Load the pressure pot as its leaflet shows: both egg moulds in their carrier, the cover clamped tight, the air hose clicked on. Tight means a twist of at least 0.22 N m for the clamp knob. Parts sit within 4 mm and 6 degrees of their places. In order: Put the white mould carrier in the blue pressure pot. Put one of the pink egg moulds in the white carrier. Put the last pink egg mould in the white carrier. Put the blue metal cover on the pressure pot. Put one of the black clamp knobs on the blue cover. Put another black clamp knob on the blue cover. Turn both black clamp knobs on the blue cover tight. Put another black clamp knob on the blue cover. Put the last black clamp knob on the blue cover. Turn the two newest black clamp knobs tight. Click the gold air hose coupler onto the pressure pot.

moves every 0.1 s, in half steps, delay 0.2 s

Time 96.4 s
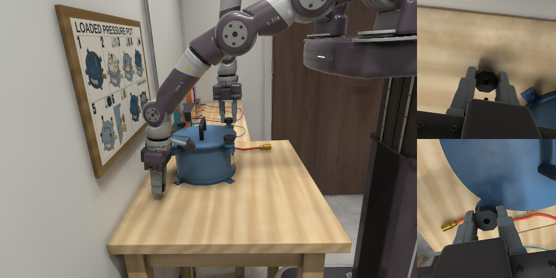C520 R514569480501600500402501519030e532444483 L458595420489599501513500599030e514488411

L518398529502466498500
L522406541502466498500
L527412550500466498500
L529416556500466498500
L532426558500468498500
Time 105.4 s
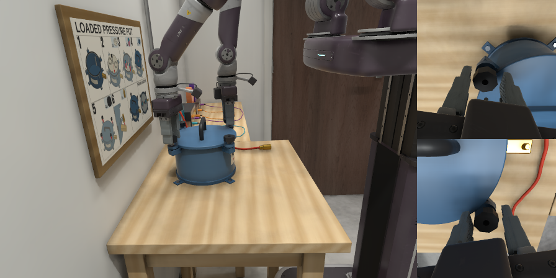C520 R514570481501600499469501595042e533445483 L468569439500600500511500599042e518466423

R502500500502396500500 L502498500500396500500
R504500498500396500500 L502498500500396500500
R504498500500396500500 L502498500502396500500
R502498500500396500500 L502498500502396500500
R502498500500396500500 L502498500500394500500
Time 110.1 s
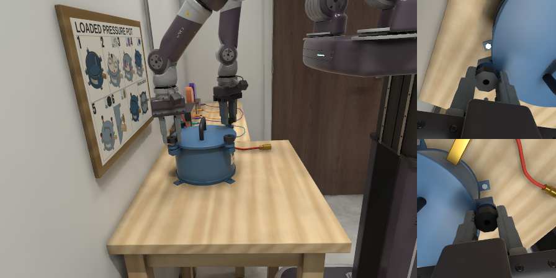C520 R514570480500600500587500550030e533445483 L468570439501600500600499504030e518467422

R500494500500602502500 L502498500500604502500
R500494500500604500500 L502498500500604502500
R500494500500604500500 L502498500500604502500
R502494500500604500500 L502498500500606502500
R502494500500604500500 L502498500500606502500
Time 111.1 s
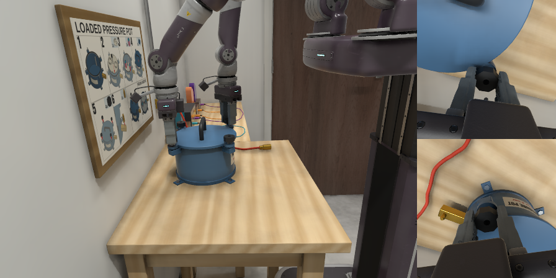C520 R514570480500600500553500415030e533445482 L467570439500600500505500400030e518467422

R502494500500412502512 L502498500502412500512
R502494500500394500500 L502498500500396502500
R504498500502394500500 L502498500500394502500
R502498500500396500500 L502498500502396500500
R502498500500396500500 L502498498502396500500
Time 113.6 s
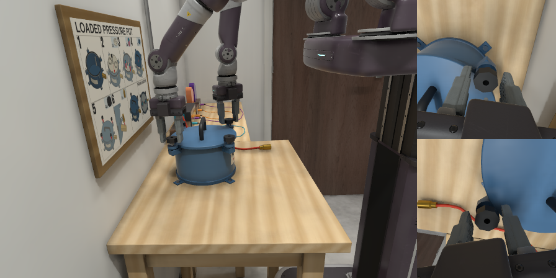C520 R514569480501600500414501450042e533445483 L468570439501600500400501500042e518467422

R502498498500394500500 L502498500500396502500
R502500500500402502500 L502498500502402500500
R502500500500440502500 L504498498502438500500
R502498500500480500500
L502498500
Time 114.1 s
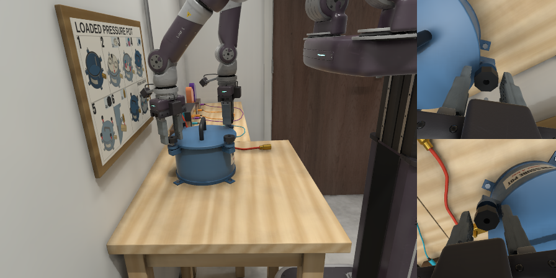C520 R514569480500600500481500402042e533445482 L468570439501600500434501425042e518467422

R502498500500500500500
hold
R502498500500500500460 L502498500500500500460
R502498498500500500460 L502498500500500500460
R502498498500500500463 L502498500500500500468
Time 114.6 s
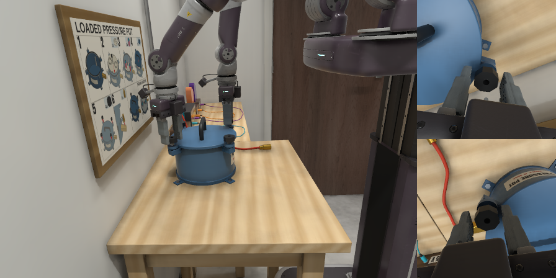C520 R514569480501600500483500401037e533444483 L467570439500600500435500424031e518467422

hold
R504498500500508500500 L502498500500508500500
R504498500500544500500 L502498500500544500500
R504498500500584500500 L502498500500582502500
R504498500500604500500 L502498500500600502500
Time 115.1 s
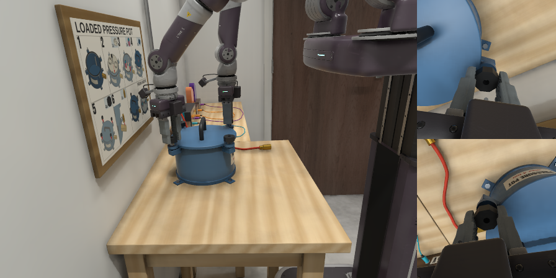C520 R513569480500600500470500405030e533444483 L467570439501600500425500434031e518467422

R504498498500606500500 L502498498500604500500
R504498498500606500500 L502498498498606500500
R504500498500606500500 L502498498498606502500
R502500498500606500500 L502498498500604500500
R502500498500606500500 L502498498500606500500
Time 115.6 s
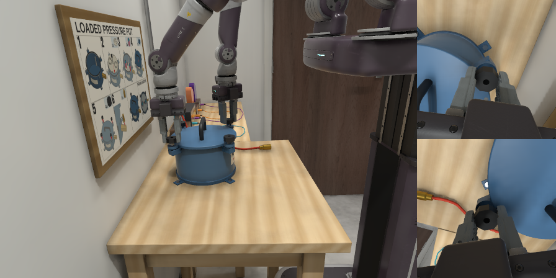C520 R514569481501600500404501472030e533445483 L468570439500600500403500524031e519467422

R502500498500606500500 L502498498498606500500
R502500498498606500500 L502498500498604500500
R500500498500606500500 L502498500498604500500
R500500498500606500500 L502498500498604502500
R500500498498606502500 L502498500498604502500
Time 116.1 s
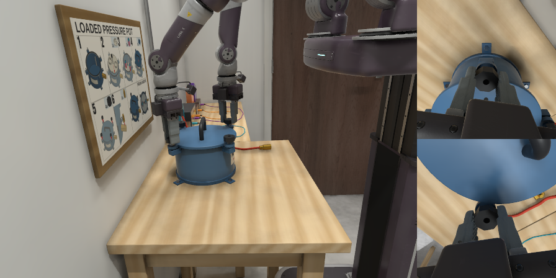C520 R514569480501600500425501566030e533445483 L468570439500600500467500594031e518468422

R500500498500606502500 L502496500498606500500
R498500498500606500500 L502496500498606500500
R498500498500606502500 L502498500498604502500
R498500500500606502500 L500498500498606502500
R498500500500606502500 L500498500498606502500
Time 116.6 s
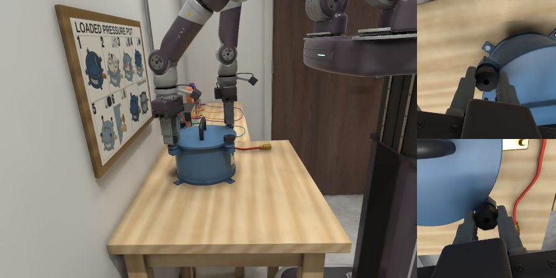C520 R514569480501600500514500599030e533445483 L468570439500600501560499580031e518467422

R498500500500606502500 L502496500498604502500
R498500500500606502500 L502496500498604502500
R500500502500606502500 L502496500498606502500
R500500502500606502500 L502496502498606504500
R500500502500606502500 L502496502500604504500
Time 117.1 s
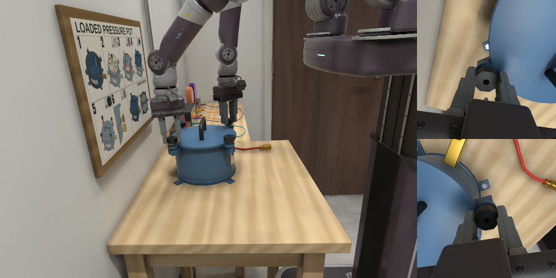C520 R514569480500600500591500542030e533445482 L468570439501600500600499494031e518468422

R500500502500606502500 L502498502500604502500
R502500502500606502500 L502496502500606502500
R502500502500606502500 L502496502500606502500
R502500502500606500500 L502496502500604502500
R504500502500598500500 L502496500500596502500
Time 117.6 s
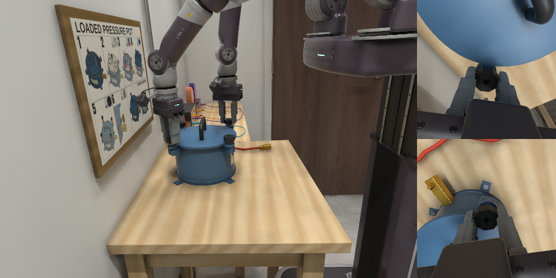C520 R514569480500600500585500447030e533445482 L467570439501600500550499413031e519468422

R504500502500562502500 L502496500500562502500
R504500502500522500500
hold
hold
hold
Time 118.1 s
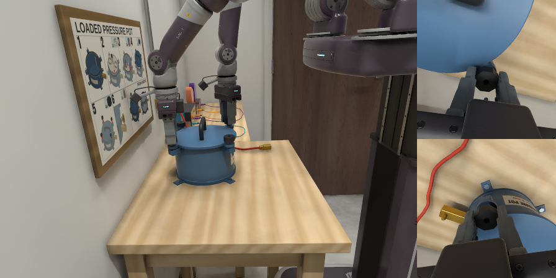C520 R513569480500600500551500414030e533445482 L467570439500600500506500400031e519468422

hold
hold
L504494500
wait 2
R504500502500456500514 L504494500500456500514
R504500502502412500512 L504494500502412500512
R504500502502394500500 L502494502502396500500
R502498500500392500500 L502498500500394500500
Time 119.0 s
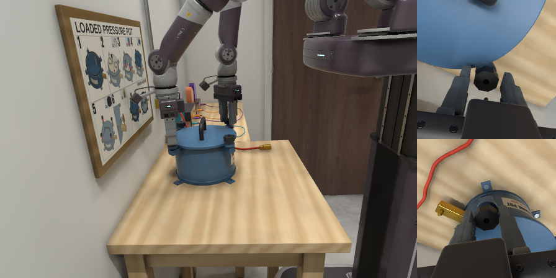C520 R514570480500600501575500434043e533445482 L468569439500600500537500407042e519467422

R500498498500394500500 L502500500500396500500
R500498498500394500500 L502500500500394500500
R502498500500396500500 L502498500500394500500
R504498500500394500500 L502498498500394500500
R502498500500394500500 L504498498502394500500
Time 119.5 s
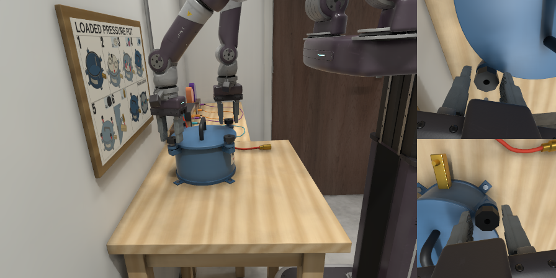C520 R514570480500600500596500527042e533445482 L467569439500600500598500480043e519467422

R502498500500394500500 L504498500502394500500
R502498498500394500500 L502498500500396500500
R502498498500394500500 L502498500500394500500
R502498500500394500500 L502498500502394500500
R502500500500396500500 L502498498502396500500
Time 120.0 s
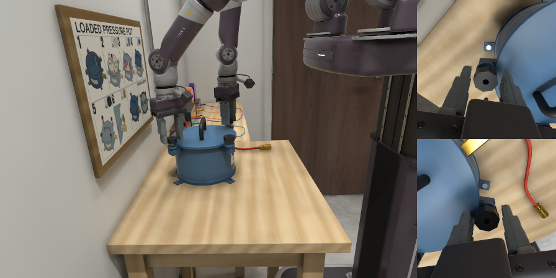C520 R514569480500600499529501596042e533445483 L467569439500600500570500571043e519467422

R502500500502394500500 L502498498500394500500
R502498500502394500500e502502498 L502498500500394500500e494498502
R504498500500394500500 L502498500502394500500
R502498500500394500500 L504498500502394500500
R502498500500396500500 L504498500502394500500
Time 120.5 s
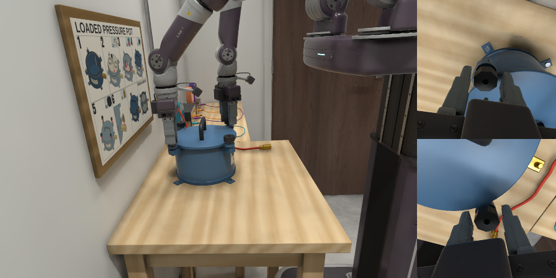C520 R514570480501600500436501577042e533445483 L467569439500600500479500598043e518467423

R502496498500394500500 L502496500500394500500
R502498500500394502500 L502498498500396500500
R502498500500394502500 L502498500500394500500
R502498500500396500500 L502498500502396502500
R502498500502394500500 L502498500502394502500
